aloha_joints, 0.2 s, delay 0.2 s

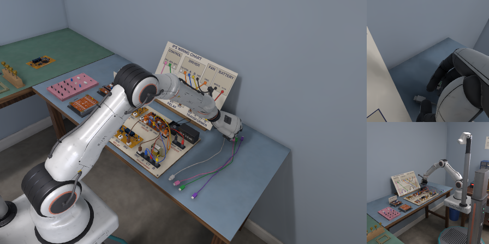R joints 5 47 83 -70 24 117, 862 -109 844, 39 21 -90, 46 -89 -1, 8, tips 24 46 154, 25 88 157, 9 62 105, -14 57 94, -30 55 84. Torso joints 502. Base. Camera -66 -474 1719, 62 42 -66, 63 -77 11
[0.084, 0.819, 1.451, -1.229, 0.420, 2.039, 0.06, 0.024, 0.046, 0.154, 0.025, 0.088, 0.157, 0.009, 0.062, 0.105, -0.014, 0.057, 0.094, -0.030, 0.055, 0.084, 0.502, 0.000, 0.000, 0.000]

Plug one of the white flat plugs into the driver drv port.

[0.077, 0.889, 1.404, -1.294, 0.414, 2.103, 0.06, 0.025, 0.046, 0.154, 0.025, 0.088, 0.157, 0.009, 0.061, 0.105, -0.014, 0.057, 0.094, -0.030, 0.055, 0.084, 0.502, 0.000, 0.000, 0.000]
